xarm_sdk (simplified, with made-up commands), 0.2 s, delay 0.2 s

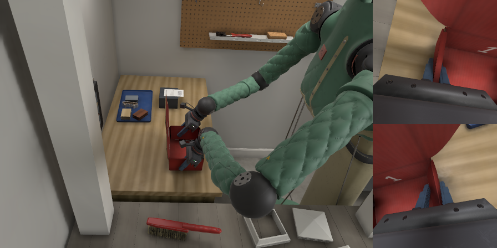R 688 -116 825, 57 3 -82, 5 -100 0, 26. L 666 100 804, 51 4 -86, 7 -100 0, 9. Base. Camera 663 1015 1771, 0 -79 -62, -100 -4 6
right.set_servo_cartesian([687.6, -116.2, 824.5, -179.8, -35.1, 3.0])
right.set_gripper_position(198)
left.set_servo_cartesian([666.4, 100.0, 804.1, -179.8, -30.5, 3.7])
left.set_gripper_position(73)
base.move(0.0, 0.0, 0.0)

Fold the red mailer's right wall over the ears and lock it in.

right.set_servo_cartesian([688.1, -126.0, 817.8, -180.0, -35.1, 2.8])
right.set_gripper_position(71)
left.set_servo_cartesian([666.8, 100.3, 801.4, -179.8, -31.2, 3.3])
left.set_gripper_position(56)
base.move(-0.1, 0.1, 0.0)
